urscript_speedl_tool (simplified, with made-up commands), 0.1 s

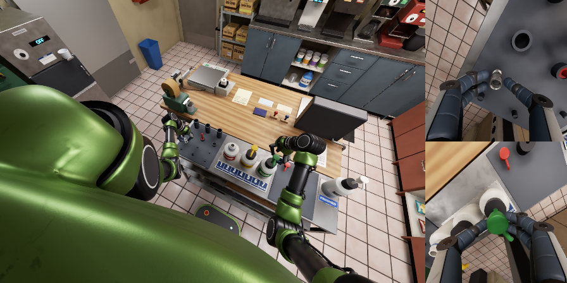R 340 692 313, 4 100 -4, 53 -6 -85, 27, tips 0 -22 143, 12 22 146, -12 23 146. L -198 895 544, -6 100 0, 100 6 -1, 25, tips 0 22 146, 12 -21 147, -12 -21 147. Base. Camera 934, 0 86 51, 100 0 0

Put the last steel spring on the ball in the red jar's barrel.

right: speedl(in_tool([0.004, -0.001, -0.020, 0.00, 0.00, 0.00]), a=5)
right: rq_move(231)
right: set_thumb([0.000, 0.000, 0.000])
right: set_index([0.000, 0.000, 0.000])
right: set_middle([0.000, 0.000, 0.000])
left: speedl(in_tool([0.000, 0.000, 0.000, 0.00, 0.00, 0.00]), a=5)
left: rq_move(204)
left: set_thumb([0.000, 0.000, 0.000])
left: set_index([0.000, 0.000, 0.000])
left: set_middle([0.000, 0.000, 0.000])
set_base([0.000, 0.000, 0.00])
